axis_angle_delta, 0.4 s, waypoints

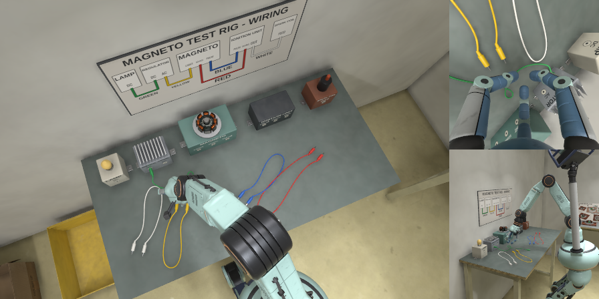R 440 202 910, 26 29 -92, 93 19 32, 23, tips 0 -19 146, 17 9 147, -17 10 147. Base. Camera 179 115 2003, 29 -13 -95, -38 -93 1

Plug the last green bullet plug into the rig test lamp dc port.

position: -1.6 -1.5 -0.1; rotation: -0.07 0.22 0.97 25.3; thumb: 0.0 0.0 0.0; index: 0.0 -0.1 0.0; middle: 0.0 0.0 0.0
base: 0.0 0.0 0.0
